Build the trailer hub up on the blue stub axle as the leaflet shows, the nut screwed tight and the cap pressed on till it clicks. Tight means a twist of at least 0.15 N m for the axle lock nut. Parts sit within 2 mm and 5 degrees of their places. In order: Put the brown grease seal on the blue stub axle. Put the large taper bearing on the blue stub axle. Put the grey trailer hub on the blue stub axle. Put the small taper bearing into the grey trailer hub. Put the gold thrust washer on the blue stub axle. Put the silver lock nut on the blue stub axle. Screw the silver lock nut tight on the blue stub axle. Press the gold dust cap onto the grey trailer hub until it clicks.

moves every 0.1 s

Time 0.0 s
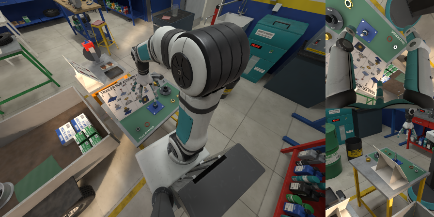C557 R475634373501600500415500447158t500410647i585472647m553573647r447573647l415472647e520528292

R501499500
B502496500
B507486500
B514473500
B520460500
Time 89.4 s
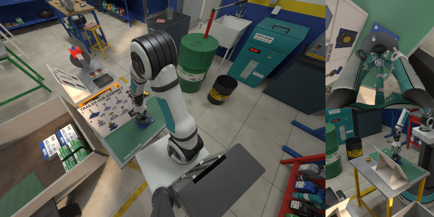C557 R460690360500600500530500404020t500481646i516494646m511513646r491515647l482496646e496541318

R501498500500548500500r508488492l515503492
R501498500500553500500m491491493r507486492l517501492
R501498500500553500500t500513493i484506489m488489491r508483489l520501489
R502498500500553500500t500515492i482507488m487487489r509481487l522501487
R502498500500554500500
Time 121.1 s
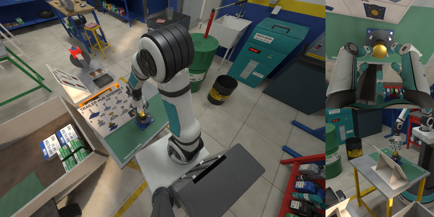C557 R460672361499600500600501493064t500460646i538488646m523533646r476533646l462488646e504534308

R501478500
R501489500
R501496500
R501498500
hold
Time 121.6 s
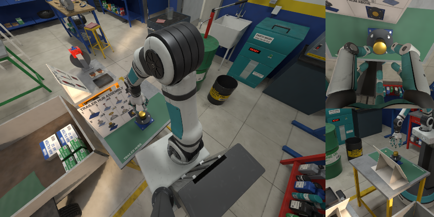C557 R460666361500600500600500493064t500460646i538488646m523533646r476533646l462488646e507532304

hold
hold
hold
hold
hold
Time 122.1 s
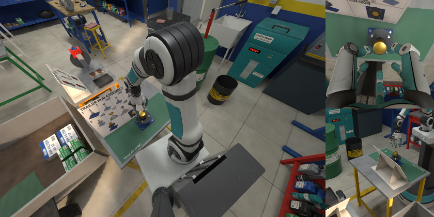C557 R460666361500600500600500493064t500460646i538488646m523533646r476533646l462488646e507532304

hold
hold
hold
hold
hold
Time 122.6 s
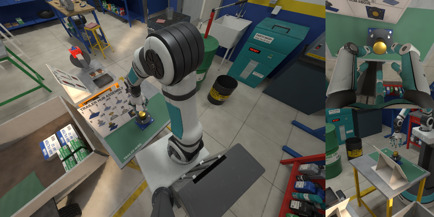C557 R460666361500600500600500493064t500460646i538488646m523533646r476533646l462488646e507532304

done
